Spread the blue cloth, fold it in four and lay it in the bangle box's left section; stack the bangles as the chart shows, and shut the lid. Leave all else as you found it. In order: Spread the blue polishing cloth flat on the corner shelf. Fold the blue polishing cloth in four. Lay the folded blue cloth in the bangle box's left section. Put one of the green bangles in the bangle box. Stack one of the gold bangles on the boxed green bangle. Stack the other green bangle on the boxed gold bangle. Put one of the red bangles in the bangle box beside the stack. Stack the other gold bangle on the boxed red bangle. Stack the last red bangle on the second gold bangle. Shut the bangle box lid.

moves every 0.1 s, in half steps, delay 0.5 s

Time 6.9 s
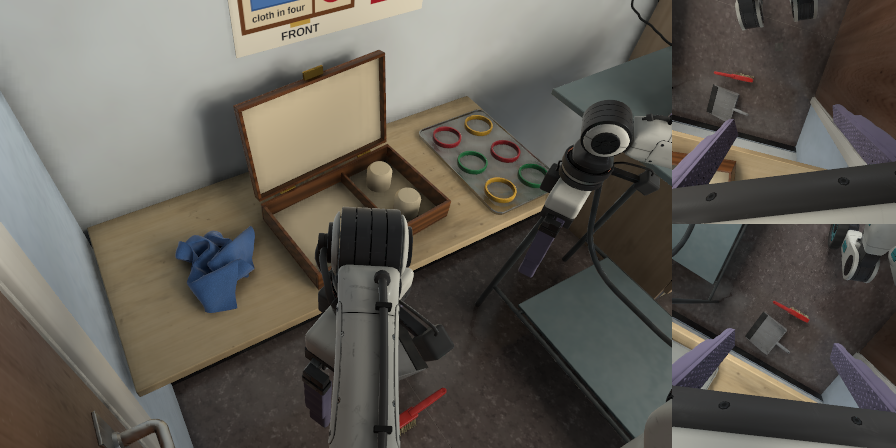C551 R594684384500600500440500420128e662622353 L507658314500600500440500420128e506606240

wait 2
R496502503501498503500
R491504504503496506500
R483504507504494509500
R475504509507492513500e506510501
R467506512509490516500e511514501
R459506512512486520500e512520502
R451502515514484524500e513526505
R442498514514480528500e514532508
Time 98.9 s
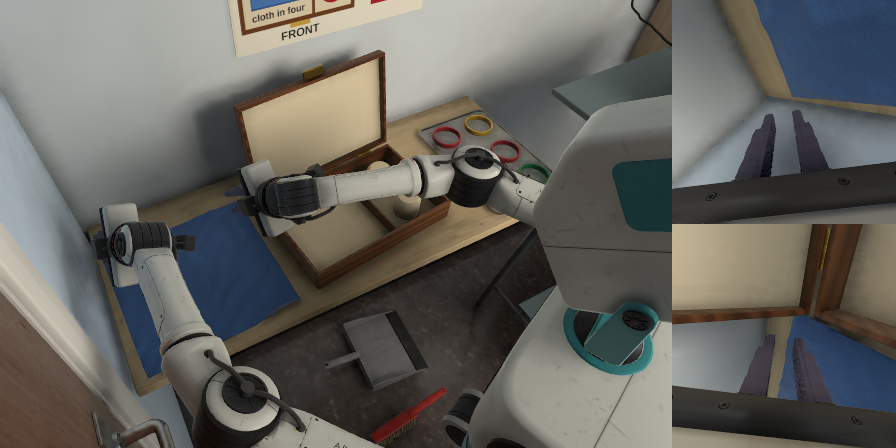C551 R452696420448567552538573443024e560656401 L394695390442568546517564425024e474645296

R525500452477480480500 L525500452479500486500
R527500450478478482509 L524500450479498486509
R530500451478480485500 L527502450479498486500
R533504443478486485500 L532506441480500485500
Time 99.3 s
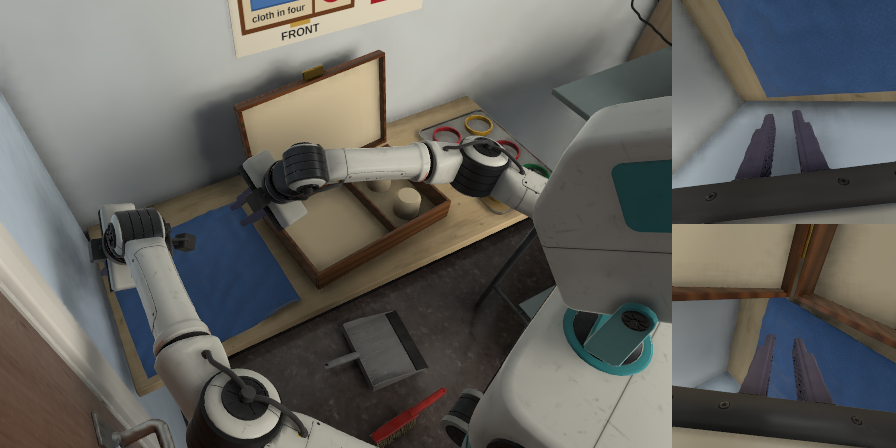C551 R457694409451582531557557440024e562654404 L400693379450580534522550416024e475639293

R541510429475492484500 L540512422480498485500
R545514418475494484500 L546516410480496485500
R548520416473494486500 L550522409479496483500
R544522424474496487500 L546524417480498485500
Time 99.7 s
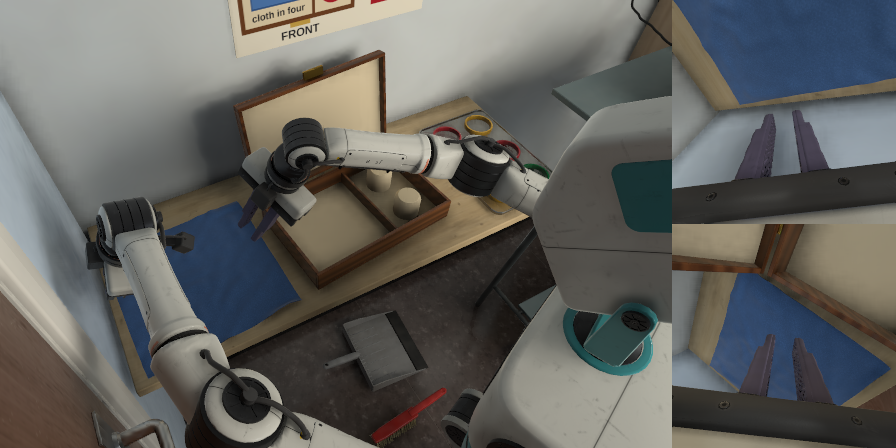C551 R462693400459591511571539442024e561652402 L405693370458588523526536410024e475636292

R533518443481496489500 L534522434484498487500
R521512463488496492500 L523514456490498490500e501494482
R511506481 L511506481
hold
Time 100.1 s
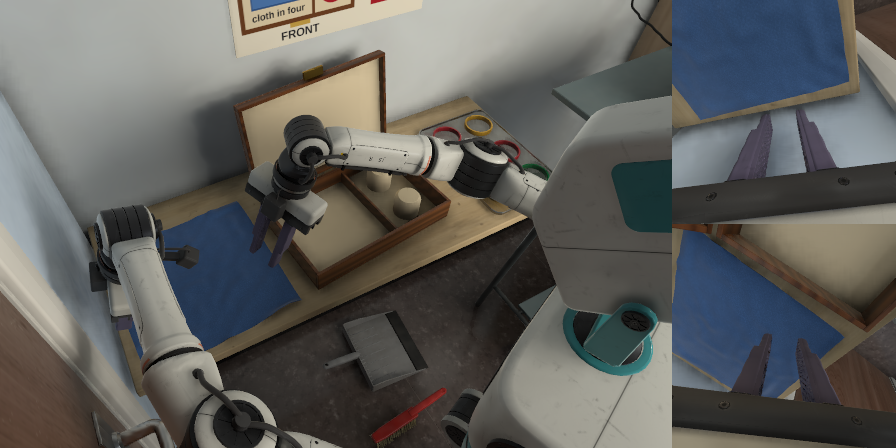C551 R471695383471595488581518444033e561655403 L414695352469595507530517406033e474634283

hold
hold
hold
R502520499498502501500 L503520500
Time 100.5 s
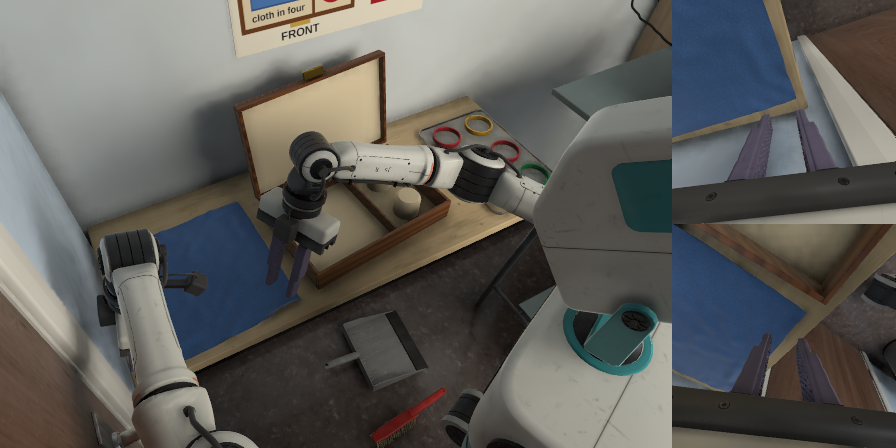C551 R479699370478594474583504445033e562660405 L422699338477597496533504406033e474633275

R504538499 L503540500
R504546499500502500500 L503546500499502498500
R504542499 L501540502
R503536498 L500536500
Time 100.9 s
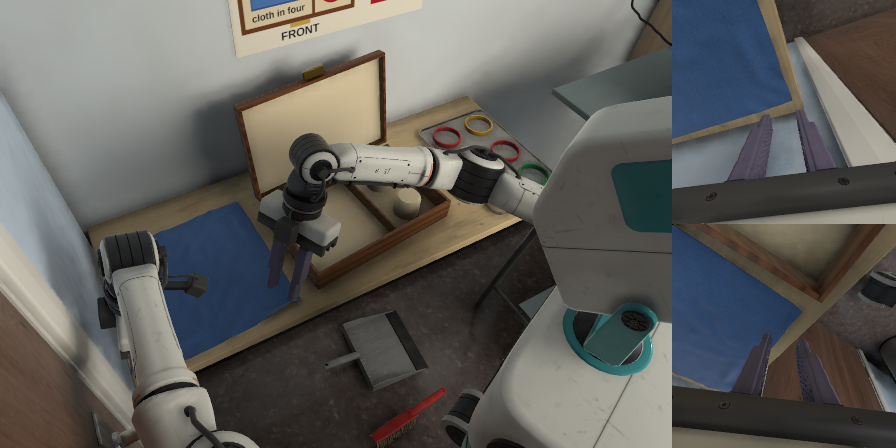C551 R479699369479594473583503445033e562660405 L422699337478597495533503406033e474632275

R500528500500500500491 L500530500501500502491
R500518500 L500518500
R498506501500502500483 L500506500500502500483
R497506502 L498506501
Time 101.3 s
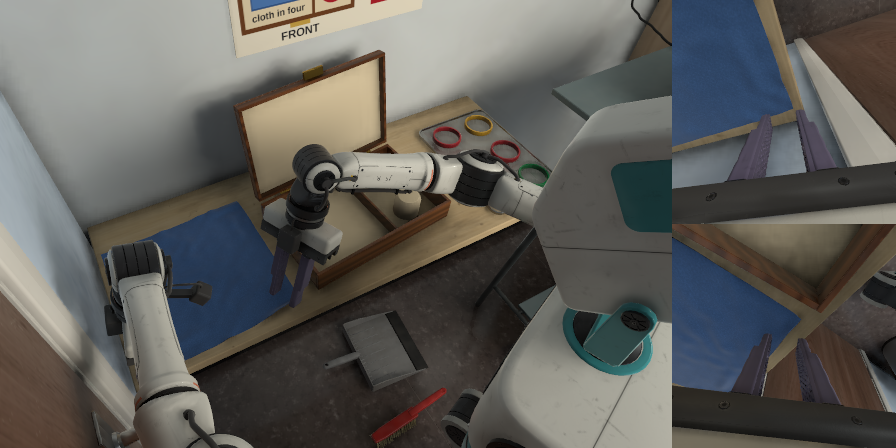C551 R480705369478594473583503444033e563664407 L423706338478597495532502405033e473635275

R494506505499500498491 L498506504499500498490
R492506506 L498506507499500498492
R492506506500500497495 L496506508499500498493
R491506507502500499500 L496506508
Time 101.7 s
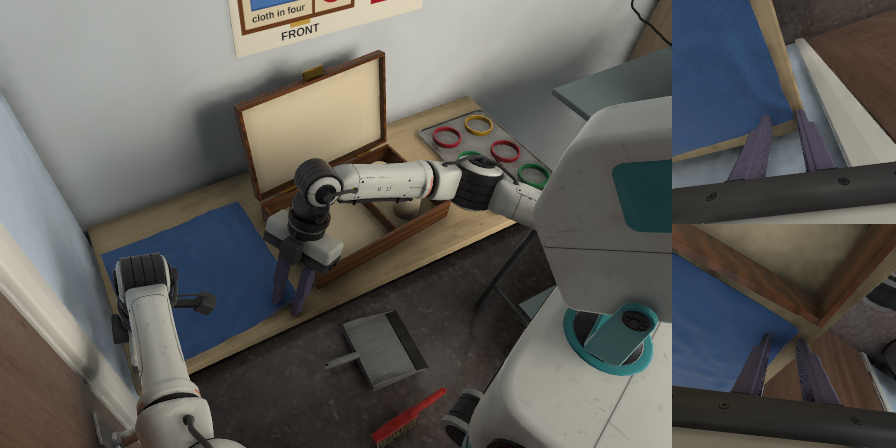C551 R480711369478594473583503444033e564668407 L423711338477597496532503405033e472637274

R492506506 L495506509
R491506507 L496506511
R491506507 L498506510
L498506507
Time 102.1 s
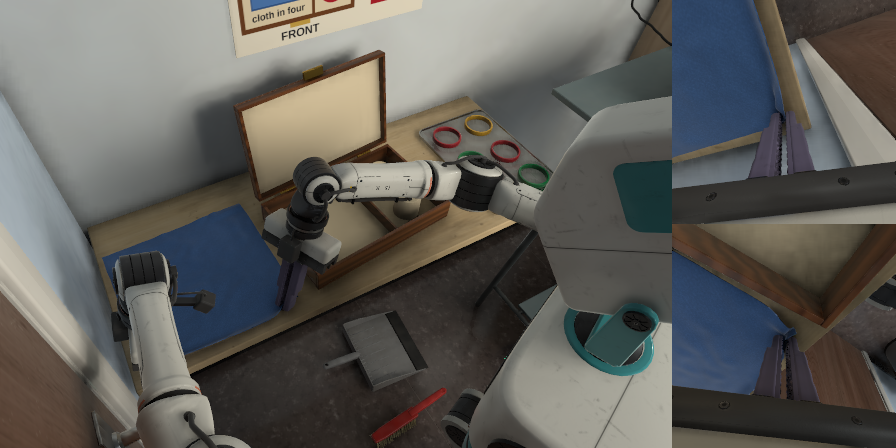C551 R479711370478594473582503443006e564667407 L423711339478597496531503405006e472637275

R498506501 L498506501
R502504493 L501504494
R505502483 L503502488
R506500475 L503500482
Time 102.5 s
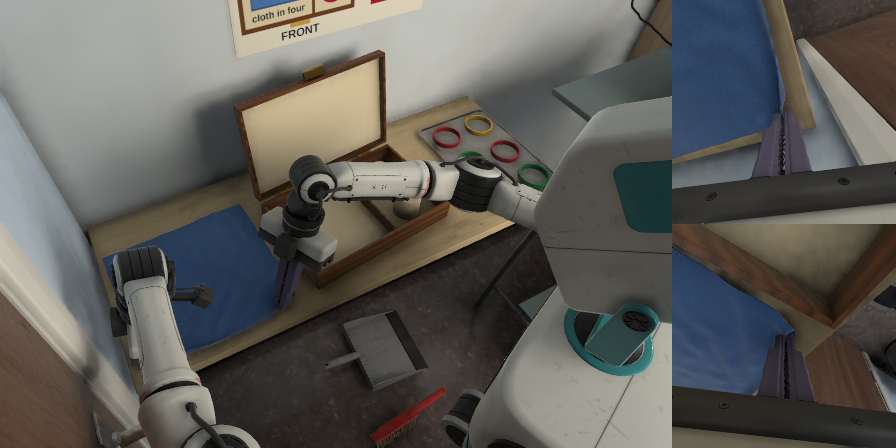C551 R477711371478594473582503443002e563667405 L422711341478597495532503405003e472638278

R507498471 L504498479500500500495
R507496474 L504496479
R507494477 L503494482
R504496486 L502496490
